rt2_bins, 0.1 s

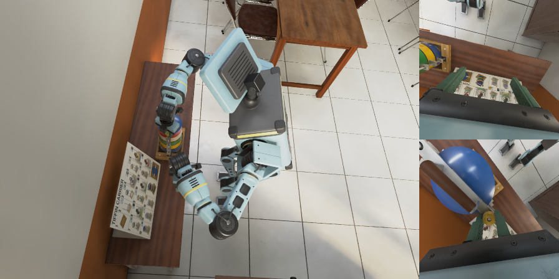R 470 72 279, 0 -1 -100, -88 48 0, 25. L 390 310 270, 0 -1 -100, 0 100 -1, 100. Base. Camera 354 791 1586, -7 -47 -88, -99 -4 10

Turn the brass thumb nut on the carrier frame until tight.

0 128 127 128 127 128 88 215 128 128 128 128 128 128 24 128 128 128
